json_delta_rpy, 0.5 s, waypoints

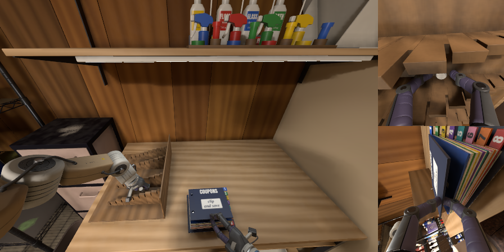R 334 -106 918, 78 50 -38, -42 -3 -91, 0, tips 0 -5 144, 0 8 146. L 517 247 842, 28 0 -96, 0 100 0, 34, tips 0 26 146, 0 -25 147. Base. Head -2 32. Camera 104 -3 1504, 85 -3 -53, -3 -100 0

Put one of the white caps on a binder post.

{"right": {"position": {"x": 0.2, "y": -0.1, "z": -1.8}, "rotation": {"roll": -0.4, "pitch": 6.3, "yaw": -0.1}, "thumb": {"thumb_x": 0.0, "thumb_y": 24.7, "thumb_z": -14.7}, "index": {"index_x": 0.0, "index_y": -39.4, "index_z": -29.5}}, "left": {"position": {"x": -0.5, "y": 0.6, "z": -2.4}, "rotation": {"roll": 0.0, "pitch": -0.1, "yaw": 0.0}, "thumb": {"thumb_x": 0.0, "thumb_y": 0.4, "thumb_z": -0.3}, "index": {"index_x": 0.0, "index_y": -0.4, "index_z": 0.4}}, "base": {"forward": 0.1, "left": 0.0, "turn_left": 0.0}, "head": {"pan": 0.1, "tilt": 0.1}}
